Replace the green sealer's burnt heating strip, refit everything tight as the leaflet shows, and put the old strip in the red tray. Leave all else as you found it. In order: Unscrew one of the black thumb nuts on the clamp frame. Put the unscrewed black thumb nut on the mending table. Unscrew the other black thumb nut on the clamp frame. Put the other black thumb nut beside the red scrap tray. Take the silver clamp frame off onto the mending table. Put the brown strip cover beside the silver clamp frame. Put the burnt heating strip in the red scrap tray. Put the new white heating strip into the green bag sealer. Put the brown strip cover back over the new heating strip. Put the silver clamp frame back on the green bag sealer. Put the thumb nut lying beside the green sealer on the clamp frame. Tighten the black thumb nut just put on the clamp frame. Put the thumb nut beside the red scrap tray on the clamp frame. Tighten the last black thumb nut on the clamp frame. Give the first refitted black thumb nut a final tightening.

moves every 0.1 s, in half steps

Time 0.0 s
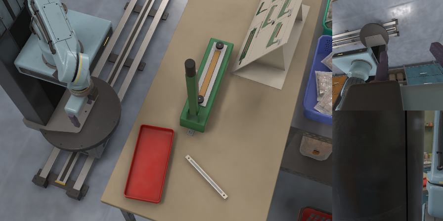C563 R431779399500600500465500406072e399698468

hold
B500496500
B500484500
B500469500
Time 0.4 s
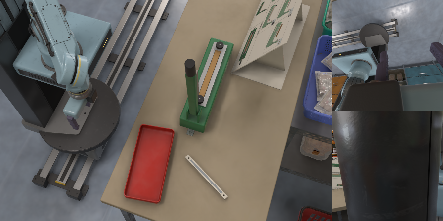C563 R430779397500600500465500406072e398698466

B500457500
B500449500
B500445500
B500446500
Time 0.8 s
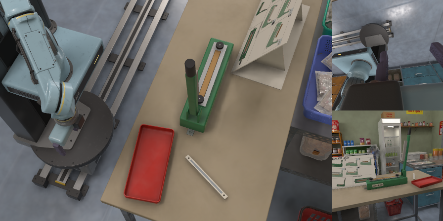C563 R422779374500600500465500406072e391698445

B500454500
B500464500
B500479500
hold
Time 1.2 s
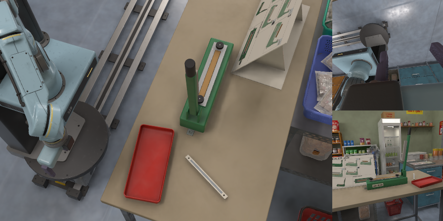C563 R417779361500600500465500406072e385698430

hold
R515500516500508500500 B500500500
R532504528500518500497
R553506545500530500500
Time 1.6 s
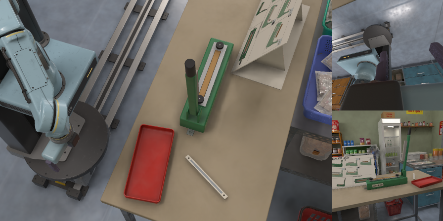C563 R421780364500600500459500409071e385698431

R572508563500538500496
R584510574500546500500
R587510579500548500500
R588508581500550500500
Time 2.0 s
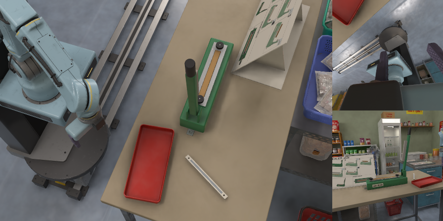C563 R438781379500600500432500427067e389697435

R590510579502550499495
R590510579502550499500
R589510578500550500500
R590510579500550500500
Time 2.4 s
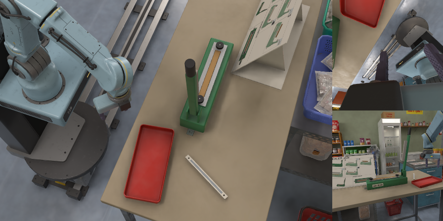C563 R461784399500600500408500462062e396699437

R590510579502550499496
R589510578502550499500
R589510578500550500500
R590510579500550500500
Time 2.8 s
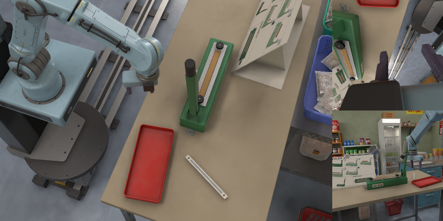C563 R478786414500600500400500494058e408702440

R590510579502550499495
R589510578500550497500
R589510578502550499500
R590510579500550500500
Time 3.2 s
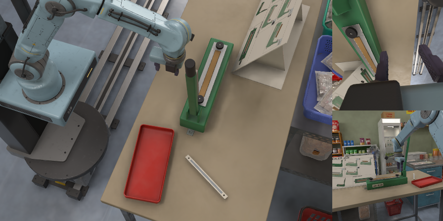C563 R501788434500600500407500537053e423708445

R589512578500550500496
R589510578500550497500
R592510578500550497500
R592510578500550500497
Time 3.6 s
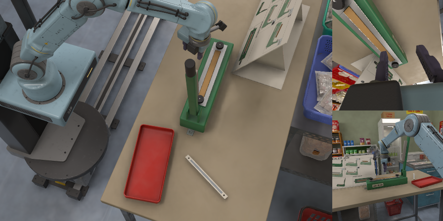C563 R521790451500600500427500569047e439720454

R588510576500548500495
R579510568502544499500
R570508557502538499500
R556506545499530498500
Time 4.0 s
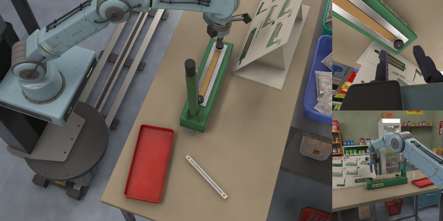C563 R537792466499600500453500588044e454737464

R540506532499522498500
R522502516502512499500
hold
hold
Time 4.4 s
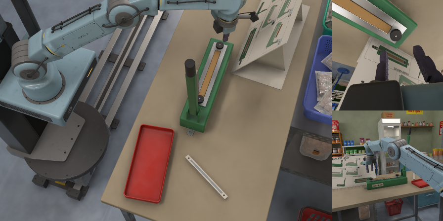C563 R541793469500600500460500592044e460747466

hold
R500520500500500500497
R498542501500500500493
R498556501
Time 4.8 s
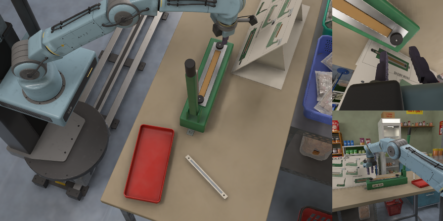C563 R541799469500600500460500592037e460746466

R497558500
R497552500
R498540501500500500493e502504496
R498522504
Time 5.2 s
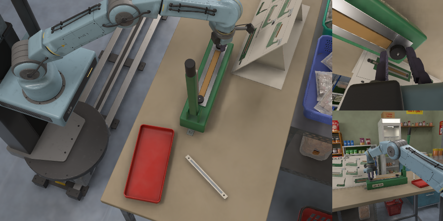C563 R541809470500600500460500591031e460747466

R498506507499500498489
hold
hold
hold
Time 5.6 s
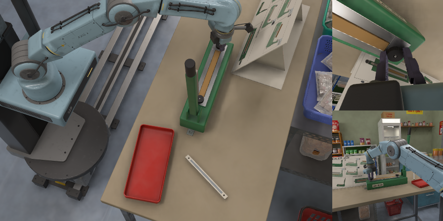C563 R540809471500600500460500591026e459746467

R502500499500494500492
R506500501500456500500
R508500504500414500500
R509500505500396500500
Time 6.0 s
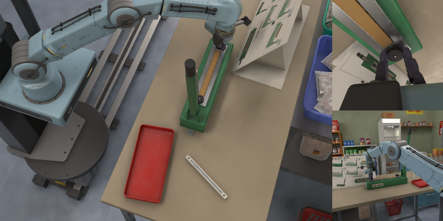C563 R541809471500600500425500566026e460747465

R507500509500394500500
R505498509500394500500
R503498510500394500500
R500498510499394498500
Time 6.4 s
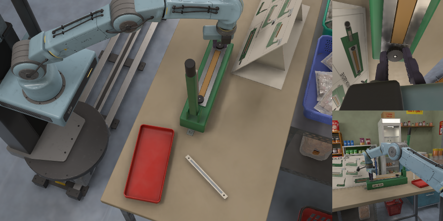C563 R542809474500600500400500501026e462750463

R497498510499394498500
R495498509499394498500
R492498509499394498500
R491498507500394500500
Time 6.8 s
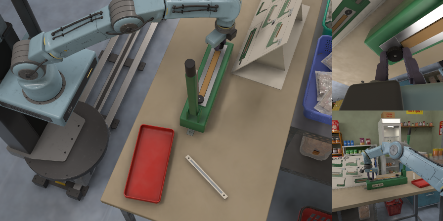C563 R541809476500600500438500422026e461749462

R488498504500394500500
R488498501500396500500e494488477
R487498500500394500500e495488474
R488498497499394498500e494486477
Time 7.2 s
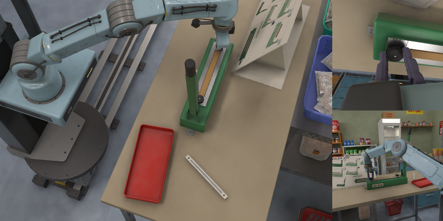C563 R539809477500600500514500401026e461747457

R488498494499394498500
R488498491500394500500
R490498490500396500500
R490498487499398498500
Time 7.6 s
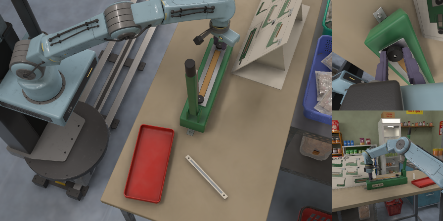C563 R536809476500600500581500442026e460745453

R495498487499400498500
R496498485499400498500
R498498484499402498505
R496498488499436498500
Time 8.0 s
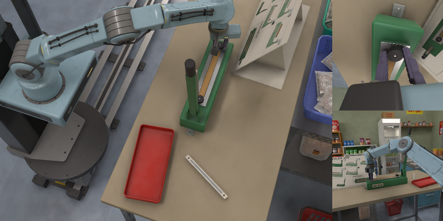C563 R536809474500600500599500510026e459744448

R492498493499478498511
R492498499498530501500
R496500511500572500500
R501500517500592500500e500498516
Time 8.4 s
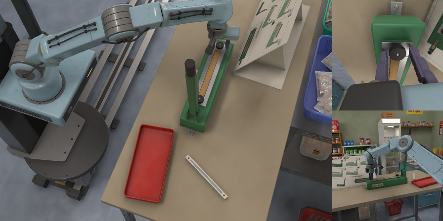C563 R535809474500600500598500479037e458743449

R504498515500600500500
R508502514500602500500
R511502514500604500500
R513500510500604500500
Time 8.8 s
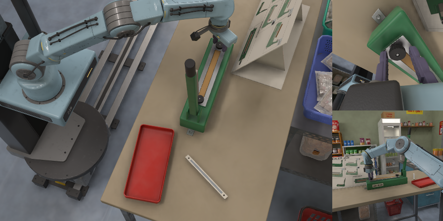C563 R537809477500600500555500416037e459744454

R515500506500608500500
R517500505500610500500
R518500501500612500500
R518502496500610500500
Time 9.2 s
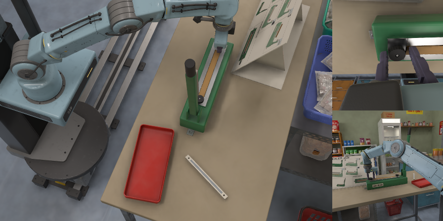C563 R540809478500600499473500404037e461747460

R515500493500610500500
R514500492500608500500
R511500489501610502500e505518503
R509500485502608499500e506510498
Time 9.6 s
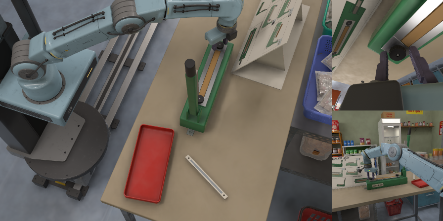C563 R543809476500600500411500455037e463751463

R506502482500604500500
R502500483500604500500
R500500484500606500500
R495498484500604500500
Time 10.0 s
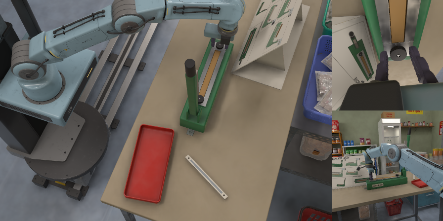C563 R543809472500600499406500533037e463751464

R493500485500602500500
R489500489502600499500
R487500493502600499493
R488500497500574500500
